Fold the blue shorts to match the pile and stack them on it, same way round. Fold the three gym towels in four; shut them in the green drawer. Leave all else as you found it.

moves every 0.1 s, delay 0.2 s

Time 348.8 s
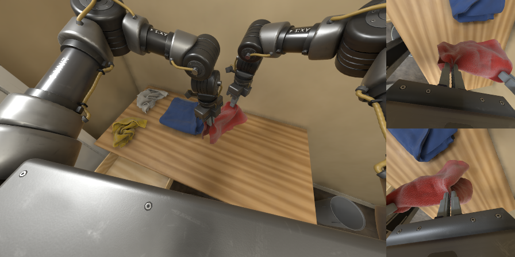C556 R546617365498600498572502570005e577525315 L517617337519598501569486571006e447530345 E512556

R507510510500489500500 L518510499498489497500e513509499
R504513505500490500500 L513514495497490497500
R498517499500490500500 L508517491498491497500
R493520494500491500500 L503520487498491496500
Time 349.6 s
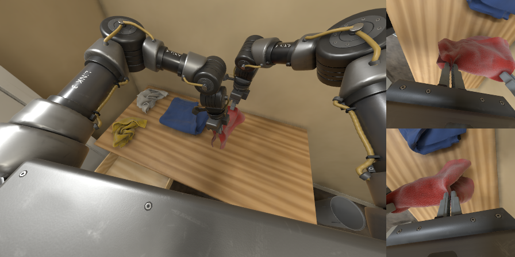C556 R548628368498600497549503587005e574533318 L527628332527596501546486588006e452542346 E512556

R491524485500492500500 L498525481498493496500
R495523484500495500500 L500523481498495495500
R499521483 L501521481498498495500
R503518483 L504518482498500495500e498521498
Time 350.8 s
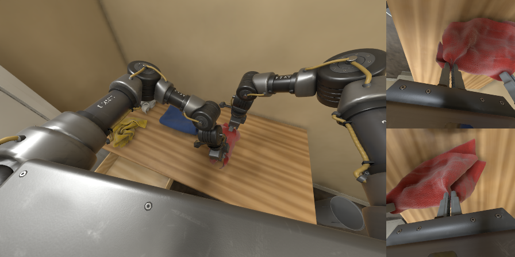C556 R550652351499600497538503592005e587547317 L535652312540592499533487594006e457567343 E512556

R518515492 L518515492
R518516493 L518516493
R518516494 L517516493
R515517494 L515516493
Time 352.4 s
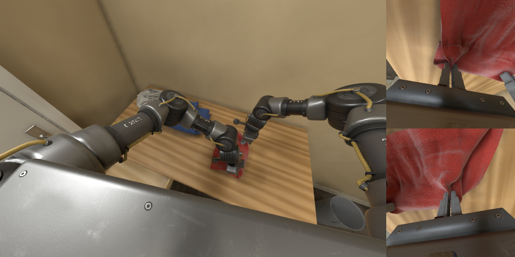C556 R571674342499600497538503593005e602563310 L555674303540592499533487594006e477585330 E512556

hold
hold
L500500499
R501500501500500500510 L500500499500500500507
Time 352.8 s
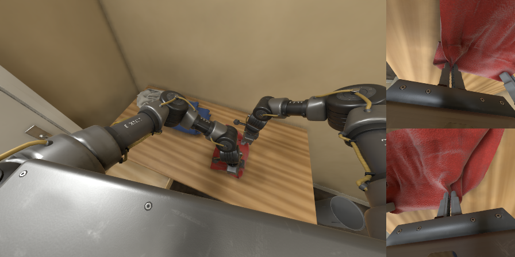C556 R571674342499600497538503593005e602564310 L556674304540592499533487594006e477585330 E512556

R501500501500500500509 L499500498
R500500501500500500522 L499499498500500500520
R500498501 L499499498
R500496501500500500520 L498497498500500500512
R501492501 L496494499
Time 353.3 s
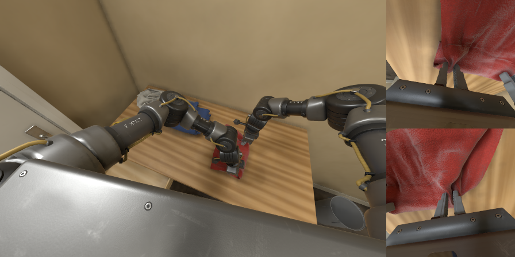C556 R571674342499600497538503592014e602563310 L555674303540592499533487594026e477585330 E512556

R501488500500500500503 L494491501
R502482500 L492487502
R502478500 L491484502500500500504
R503476498 L489483502
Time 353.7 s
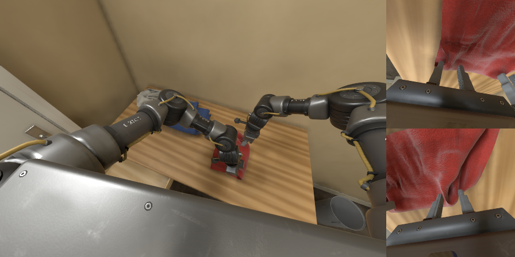C556 R572671343499600497538503592036e603561309 L554672303540592499533487594034e476584331 E512556

R504477496 L486485503e491486509
R506480492 L483491503500500502500
R508483488500500500503 L480497503500500505500
R510488484501500500500 L478503504500500507500
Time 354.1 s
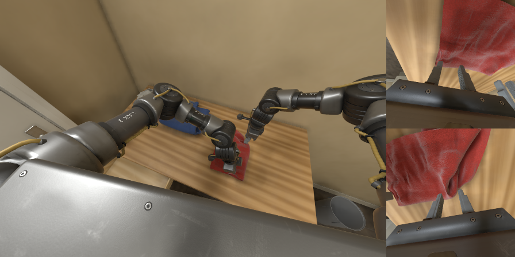C556 R573662342499600497538503593036e606555308 L550666304540592499533487594038e472580335 E512556

R512489483 L477506504500501507500
R512491481 L475508503500501507500
R512491481501500500500e522498484 L474508503501501507500
R512491481501500499500e522500484 L476508504501500507500
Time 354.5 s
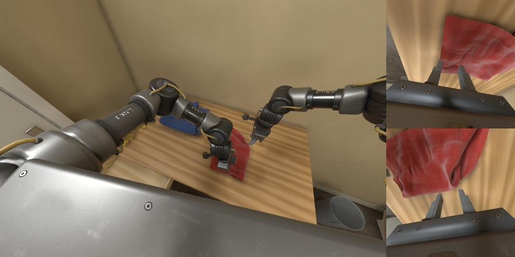C556 R577656335499600498538502593039e615550303 L539667306531595499534490593038e469577337 E512556

R512492480501500499500e518497485 L478508504500500507500
R513492479501500499500 L482508503500500506500
R513493478502500499500 L486508502500501505500
R513494477502500499500 L491508501
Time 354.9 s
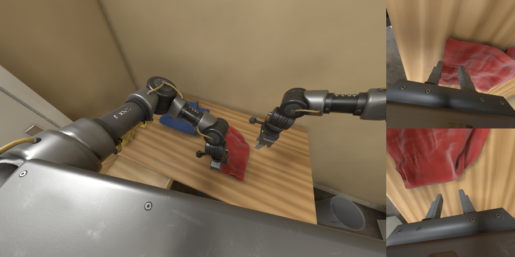C556 R582653328500600500538500593039e622549298 L531669307523597500535492593038e467577338 E512556

R513495477503500499500 L495506500
R513496479503500499500 L498506500
R511497481502500499500 L499505500
R508497484501500499500 L500504500
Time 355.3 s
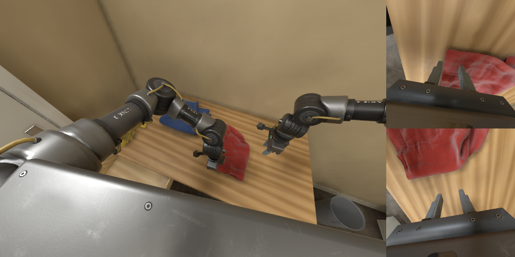C556 R587650319501600503538496593039e630547290 L527673308519598499537494593038e467578338 E512556

R506497488501500499500 L500503500
R503498493501500500500 L500502500
hold
hold
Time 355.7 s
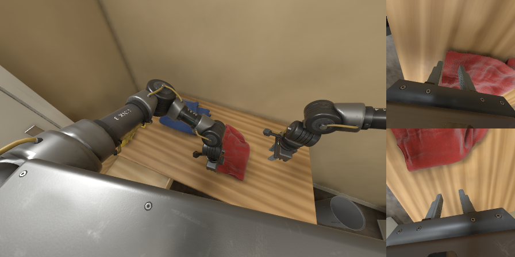C556 R591649312503600506538493592039e634547284 L526674308519598500536494593038e466579337 E512556

hold
L499502500
R500500500 L498505500
L497507501
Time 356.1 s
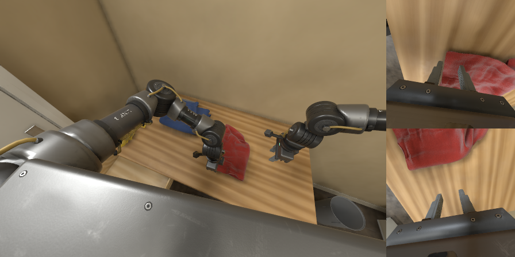C556 R591649312502600507538493592039e635547284 L526675308519598500536494593038e466580337 E512556

L497507501e498502500
L497508501e500502499
L498508501
L497508501
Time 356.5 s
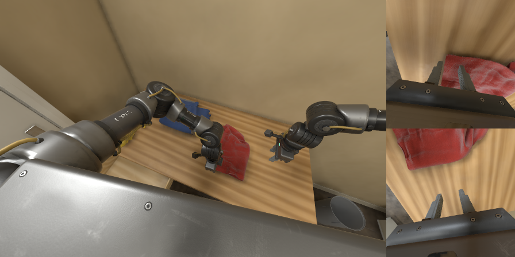C556 R591649312502600506538493592039e635547284 L525678308519598500536494593038e466581337 E512556

L497508501
L497507501
L498505501
L499503500
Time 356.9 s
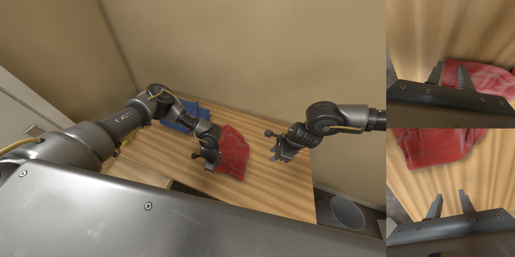C556 R591649312502600506538493592039e635547284 L524681308518598499536494593038e465583336 E512556

hold
hold
hold
L500500500
L500501500
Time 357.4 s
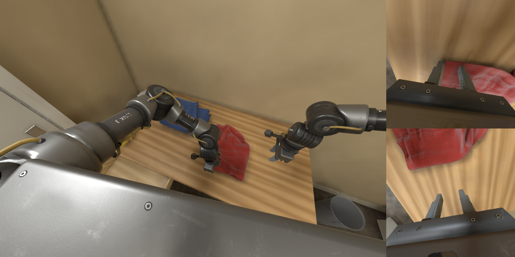C556 R591649312502600506538493592039e635547284 L524682308519598500536494593038e464584336 E512556

hold
L500502500
hold
L500502500
L500502500
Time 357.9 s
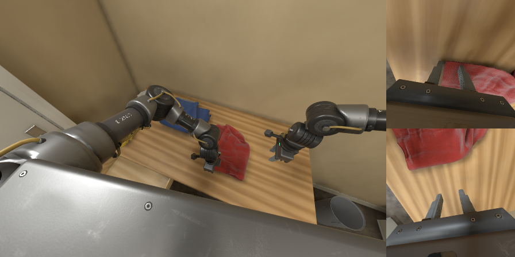C556 R591649312502600506538493592039e635547284 L524683309519598500536494593038e464585336 E512556

L500502500
L501502500
hold
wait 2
L500502500500500500496
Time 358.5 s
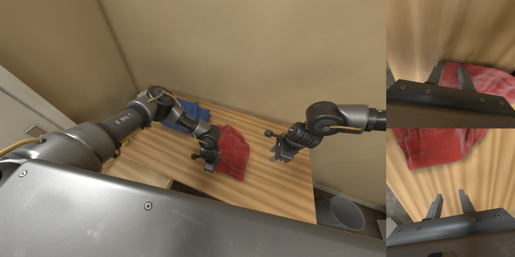C556 R591649312502600507538493592039e635547284 L524683309518598500537494593038e465585336 E512556

L501501500
L501501501500499500492
hold
L500502501501500499493
L500502501501500499500
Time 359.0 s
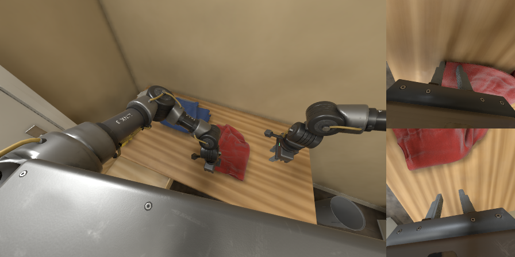C556 R591649312502600506538493592039e635547284 L524683309518598500536494593028e465585336 E512556

L499502500501500499495
L500502501
L500502500501500500494
L500502500502499500500
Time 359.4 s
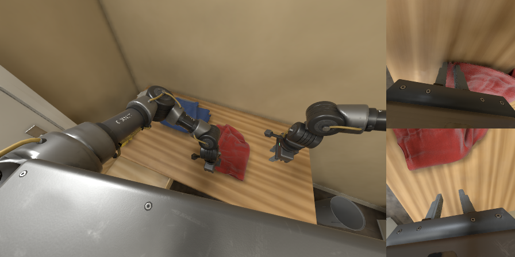C556 R591649312502600507538493592039e635547284 L525683309520598502536491593017e464585336 E512556

L499502500502499499495
L499502500502499499495
L499502500502500499500
hold
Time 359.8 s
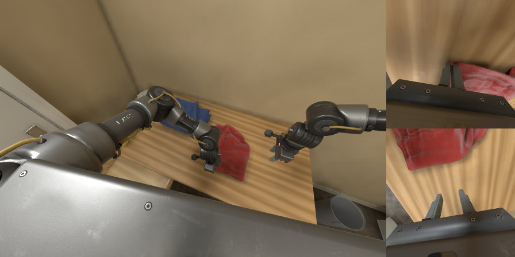C556 R591649312502600507538493592039e635547284 L525683310520598504535489593005e465585336 E512556

hold
L499502500500500500490
hold
hold
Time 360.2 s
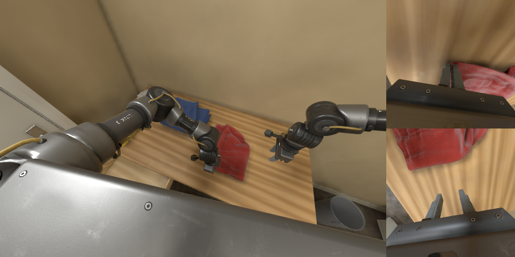C556 R591649312502600507538493592039e635547284 L525683310521597506535486593005e464585336 E512556

hold
L502494499499500499500
L504486498498500498500
L506478498497500497500
L508472497496501495500
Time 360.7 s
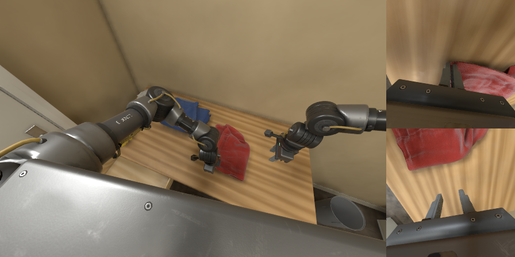C556 R591649312502600507538493592039e635547284 L525682310522597506535487593004e464585336 E512556

L509465496496501494500
L510462496495501493500e491478510
L512459495495501493500
L512457495494501493500
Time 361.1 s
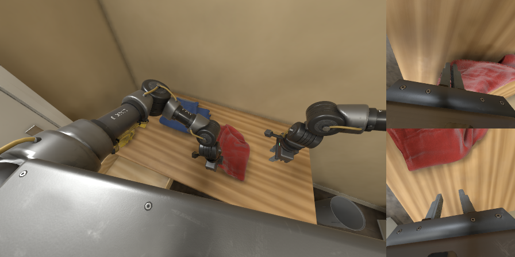C556 R591649312502600506538493592039e635547284 L528671308528596501535489593004e461579339 E512556

L512457495494501493500
L511456496494501493500
L510455496496501495500e497471506
L508455497497501499500
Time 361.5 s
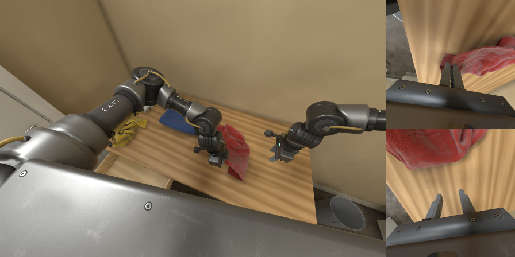C556 R591649312502600506538493592039e635547284 L534651306539592492535493594004e456568343 E512556

L508453497
L508454497498501501500
L507455496498501501500
L506457497497501501500
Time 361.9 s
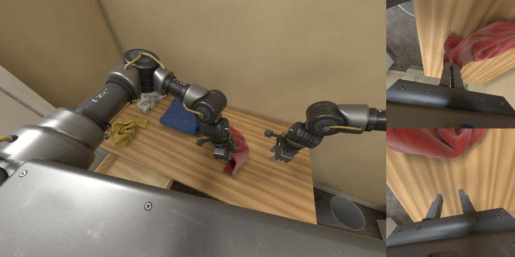C556 R591649312502600506538493592039e635547284 L537632305541591489536496593004e459553344 E512556

L506460498
L505465498498501500500e502473497
L504471498e501475497
L504477498499501501500
